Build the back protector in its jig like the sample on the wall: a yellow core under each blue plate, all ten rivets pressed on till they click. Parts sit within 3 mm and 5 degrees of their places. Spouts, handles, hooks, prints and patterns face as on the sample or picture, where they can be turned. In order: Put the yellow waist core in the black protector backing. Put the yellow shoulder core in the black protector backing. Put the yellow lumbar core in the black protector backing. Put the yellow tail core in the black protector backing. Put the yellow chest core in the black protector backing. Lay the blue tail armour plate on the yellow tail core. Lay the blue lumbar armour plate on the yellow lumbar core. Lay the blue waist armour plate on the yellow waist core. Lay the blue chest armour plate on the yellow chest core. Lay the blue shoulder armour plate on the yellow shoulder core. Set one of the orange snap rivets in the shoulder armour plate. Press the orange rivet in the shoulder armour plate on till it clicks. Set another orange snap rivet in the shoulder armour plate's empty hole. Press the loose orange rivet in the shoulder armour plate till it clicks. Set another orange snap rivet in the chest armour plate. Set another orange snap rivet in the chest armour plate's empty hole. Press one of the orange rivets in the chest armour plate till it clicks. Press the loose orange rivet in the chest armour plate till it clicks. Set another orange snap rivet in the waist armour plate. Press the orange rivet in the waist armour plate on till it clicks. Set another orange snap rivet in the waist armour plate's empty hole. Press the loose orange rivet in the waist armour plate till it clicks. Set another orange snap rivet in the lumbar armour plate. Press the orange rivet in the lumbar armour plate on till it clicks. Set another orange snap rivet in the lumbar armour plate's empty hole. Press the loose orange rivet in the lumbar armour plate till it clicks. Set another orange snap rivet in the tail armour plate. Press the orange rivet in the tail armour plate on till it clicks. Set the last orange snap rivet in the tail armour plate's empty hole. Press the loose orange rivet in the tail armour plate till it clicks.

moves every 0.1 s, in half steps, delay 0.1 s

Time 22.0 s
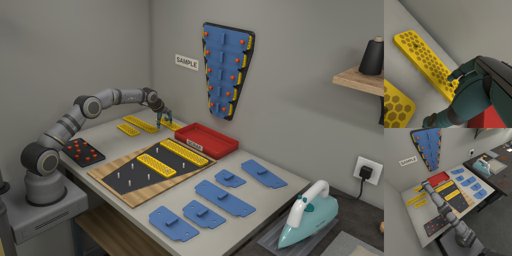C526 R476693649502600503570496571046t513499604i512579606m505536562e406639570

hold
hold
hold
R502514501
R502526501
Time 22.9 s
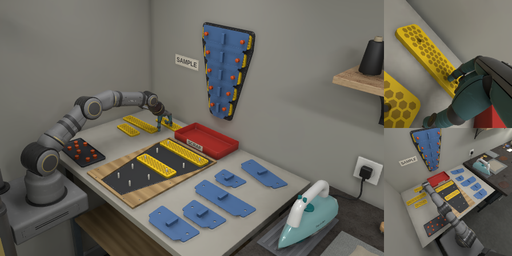C526 R477697649503600503570496571046t513499604i512579606m505536562e406640570

R500506488
R500506477
R499506462
R499504448i500498500
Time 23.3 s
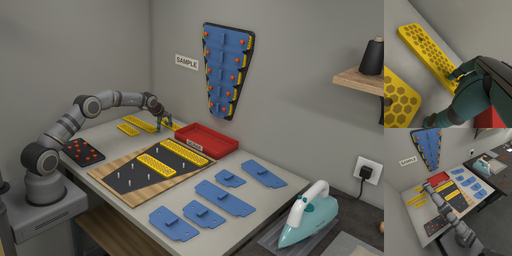C526 R477697647503600503570495571047t513499604i513582605m505536562e405638569

R496504441i500497500
R495504439i500496501
R496504449i500495501
R498504461
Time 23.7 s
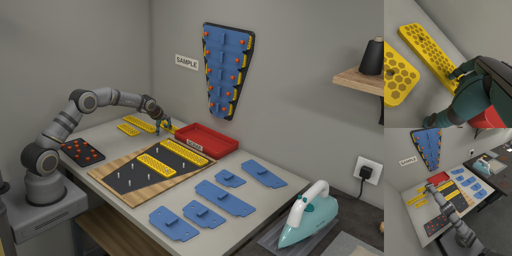C526 R476697638503600504570495571048t513499604i513583605m505536562e404631565

Ri500494501
R500504488i500494501
Ri500494501
hold
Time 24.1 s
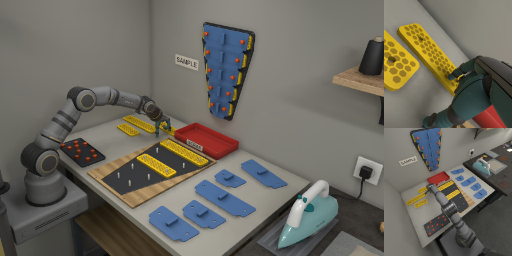C526 R476697635503600504570495571047t513499604i513582605m505536562e403627562

Ri500493501
hold
R501494498
R501474498
R508464521501502505500
R521468562509508512500i500501500
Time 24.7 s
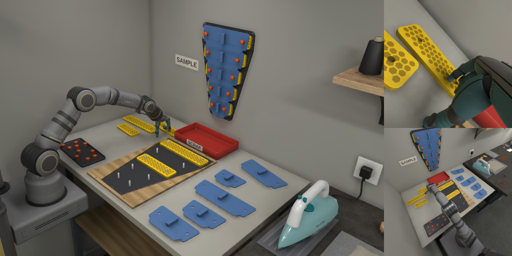C526 R476696634503600503570496571044t513499604i513576606m505536562e403627562

R528488589512512519500i500504499
R529508592512514519500
R518512567511510513500i500503500
R509508536
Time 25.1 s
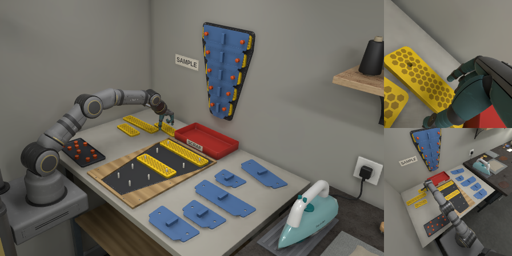C526 R479693646495600508574499567045t513499604i513578605m505536562e409639568

R503500514
hold
hold
hold
